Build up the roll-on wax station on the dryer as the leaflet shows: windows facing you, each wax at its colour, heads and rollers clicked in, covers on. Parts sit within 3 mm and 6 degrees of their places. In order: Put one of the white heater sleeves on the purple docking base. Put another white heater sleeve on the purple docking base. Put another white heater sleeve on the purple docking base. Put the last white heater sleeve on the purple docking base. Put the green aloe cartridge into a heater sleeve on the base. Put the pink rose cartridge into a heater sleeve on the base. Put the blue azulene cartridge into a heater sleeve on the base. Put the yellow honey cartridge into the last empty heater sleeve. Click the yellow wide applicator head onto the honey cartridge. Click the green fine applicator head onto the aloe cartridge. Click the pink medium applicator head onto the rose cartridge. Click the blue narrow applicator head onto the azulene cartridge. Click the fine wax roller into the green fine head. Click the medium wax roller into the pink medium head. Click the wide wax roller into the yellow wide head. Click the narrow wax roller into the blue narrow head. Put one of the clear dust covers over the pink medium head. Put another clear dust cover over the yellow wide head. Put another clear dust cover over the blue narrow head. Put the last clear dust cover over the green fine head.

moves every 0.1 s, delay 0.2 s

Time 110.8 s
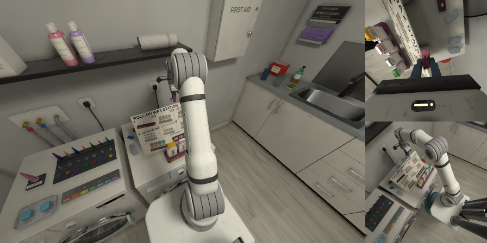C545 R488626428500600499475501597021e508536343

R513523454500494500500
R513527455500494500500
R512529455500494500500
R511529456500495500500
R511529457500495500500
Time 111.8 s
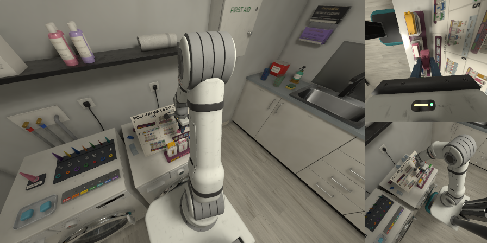C545 R501651379499600500454500589021e514523319

hold
hold
hold
R500506500
R501512500
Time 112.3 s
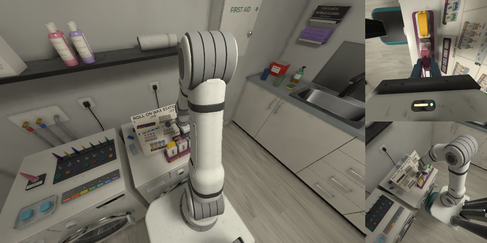C545 R503656373500600500452500588021e514522318

R502512501
R501508500
R500506499
R500507500
R500512501
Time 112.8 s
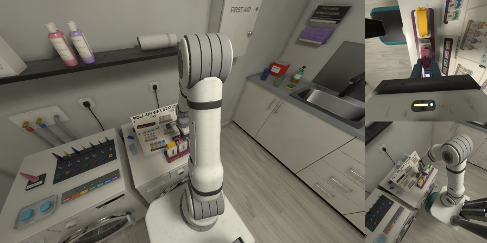C545 R503660373500600500452500588021e513524322

R500515500
R500513499
R500508500
R500503499
R500499499
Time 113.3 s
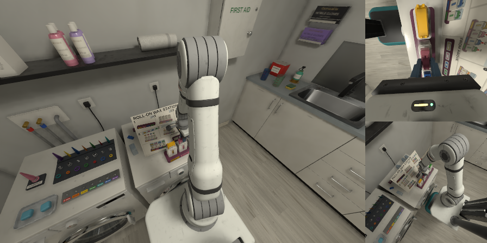C545 R503664374500600501452499588021e512526326

R500499500
hold
hold
R500499500500500500513
hold
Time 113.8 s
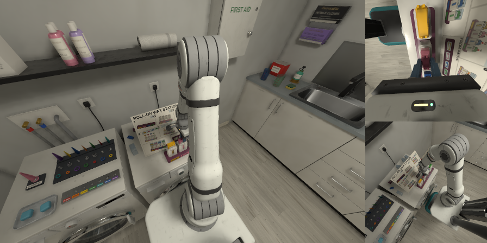C545 R503663373500600500452500588021e513525325

hold
hold
R500493500
R500482500
R497475499
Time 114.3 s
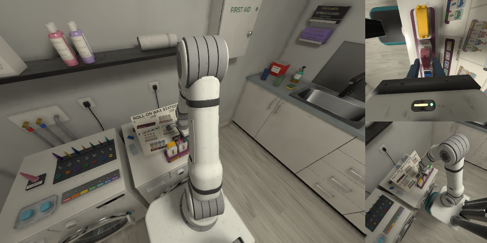C545 R503663373500600500452500588034e513525325

R492475498500501499500
R479480497500504499506
R463486495500507499500
R452492493500508499500
R447498491500509499500
